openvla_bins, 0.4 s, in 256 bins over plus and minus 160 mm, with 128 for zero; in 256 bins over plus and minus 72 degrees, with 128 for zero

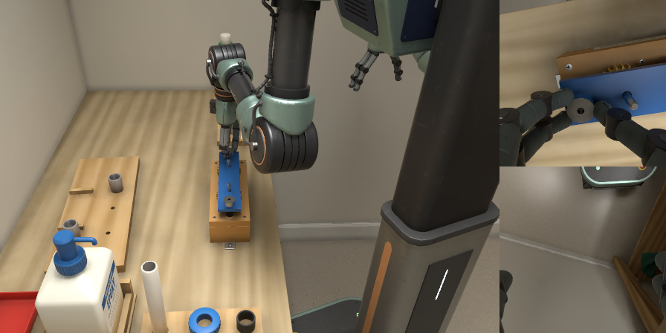R 362 -246 1297, -1 81 59, -93 22 -31, 126, tips 0 -75 146, 12 74 147, -12 74 147. L -53 -43 1134, -1 81 59, -18 58 -80, 17, tips 0 18 145, 12 -16 146, -12 -16 147. Base. Camera 751, 1 -81 -59

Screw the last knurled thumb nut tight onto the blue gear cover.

128 128 128 128 128 128 255 128 128 128 128 128 128 128 128 128 127 128 129 127 197 178 5 128 128 128 128 128 128 128 128 128 128 128 128
